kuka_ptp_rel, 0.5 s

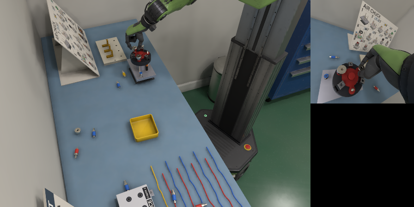R joints -12 34 120 -89 69, 393 -371 151, 2 1 -100, 57 -82 0, 9, tips 13 30 125, 17 64 125, 6 45 69, -10 42 62. Torso joints 891. Base. Camera 1021 448 927, -45 -48 -76, -73 68 1

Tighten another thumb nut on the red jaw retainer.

PTP_REL {A1 -0.01, A2 0.04, A3 -0.05, A4 0.06, A5 0.03}
GRIP(16.1)
SET_thumb({thumb_x -8.8, thumb_y -15.3, thumb_z 3.1})
SET_index({index_x 3.2, index_y 14.2, index_z 2.9})
